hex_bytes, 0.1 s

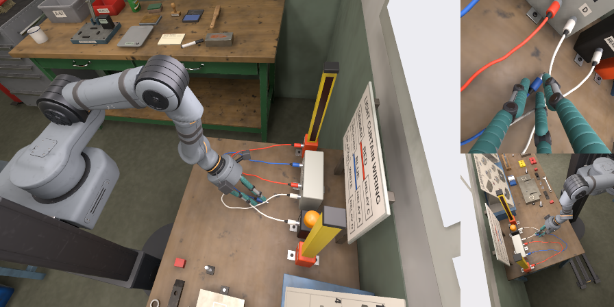R -4 772 311, 57 79 -22, 73 -62 -29, 27. Base. Camera 794, -11 83 54, 99 13 0

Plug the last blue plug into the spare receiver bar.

80C7F9800800800800DD0800800800
